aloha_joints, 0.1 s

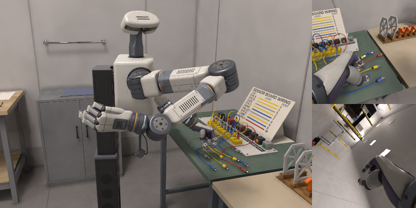R joints 104 26 103 125 -48 47 -135, -99 -525 453, -76 60 25, -60 -79 8, 12, tips 15 28 125, 15 66 125, 6 44 74, -10 40 66, -22 39 59. L joints 30 20 -75 120 -10 -84 106, 426 -58 99, 20 -47 -86, -96 -29 -6, 12, tips 15 -28 124, 15 -66 125, 7 -43 75, -10 -40 66, -21 -39 60. Torso joints 815. Base. Camera 58 -1311 710, 6 96 -29, 100 -7 0
[0.519, 0.357, -1.303, 2.086, -0.168, -1.461, 1.846, 0.12, 0.015, -0.028, 0.124, 0.015, -0.066, 0.125, 0.007, -0.043, 0.075, -0.010, -0.040, 0.066, -0.021, -0.039, 0.060, 1.811, 0.453, 1.790, 2.176, -0.831, 0.828, -2.361, 0.13, 0.015, 0.028, 0.125, 0.015, 0.066, 0.125, 0.006, 0.044, 0.074, -0.010, 0.040, 0.066, -0.022, 0.039, 0.059, 0.815, 0.000, 0.000, 0.000]

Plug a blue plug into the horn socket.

[0.427, 0.328, -1.331, 1.996, -0.283, -1.342, 1.979, 0.12, 0.015, -0.028, 0.124, 0.015, -0.066, 0.125, 0.007, -0.044, 0.075, -0.010, -0.040, 0.066, -0.021, -0.039, 0.060, 1.811, 0.453, 1.792, 2.176, -0.830, 0.829, -2.360, 0.13, 0.015, 0.028, 0.125, 0.015, 0.066, 0.125, 0.006, 0.044, 0.074, -0.010, 0.040, 0.066, -0.021, 0.039, 0.059, 0.816, 0.000, 0.000, 0.000]
